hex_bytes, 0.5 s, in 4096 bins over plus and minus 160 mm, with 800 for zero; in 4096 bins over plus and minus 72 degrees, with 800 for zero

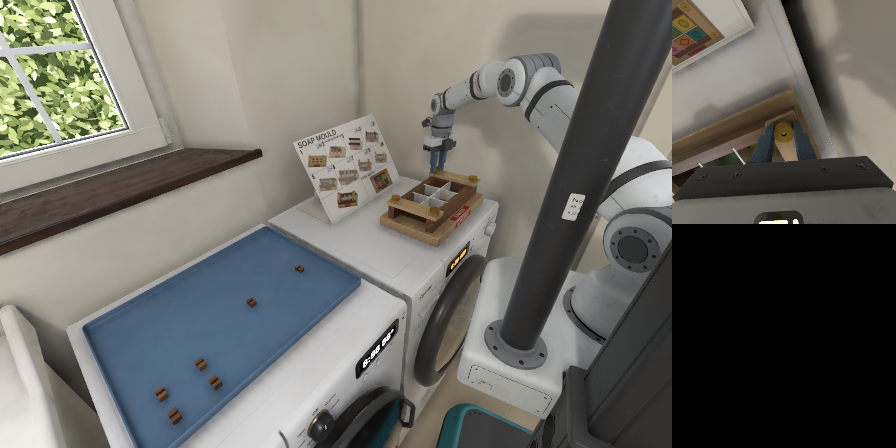R 341 466 1059, 0 100 -1, 89 1 46, 26. Base. Camera 1424, -4 54 84, 100 7 0

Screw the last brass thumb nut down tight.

7FF80080080380DE18FEE800800800
